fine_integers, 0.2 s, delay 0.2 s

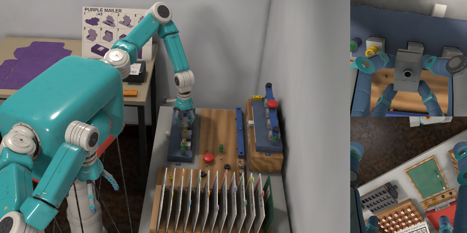R 282 -248 402, 0 0 -100, 79 62 0, 126, tips 0 -73 123, 72 0 123, 0 72 123, -72 0 123. L 235 479 136, 1 0 -100, -97 26 -1, 44, tips 0 27 123, 26 0 123, 0 -30 122, -22 0 122. Base. Camera 896 -935 1388, -35 70 -62, 89 45 1
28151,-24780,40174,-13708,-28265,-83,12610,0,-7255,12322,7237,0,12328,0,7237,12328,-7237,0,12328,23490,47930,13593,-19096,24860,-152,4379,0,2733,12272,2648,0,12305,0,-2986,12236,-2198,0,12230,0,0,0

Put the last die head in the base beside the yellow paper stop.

28183,-24824,40134,-13705,-28260,-79,12610,0,-7253,12323,7235,0,12329,0,7235,12329,-7235,0,12329,20609,57146,12089,-19058,24869,-104,2875,0,1283,11712,251,-100,11206,100,-697,11335,-391,-100,11409,-8,1,1
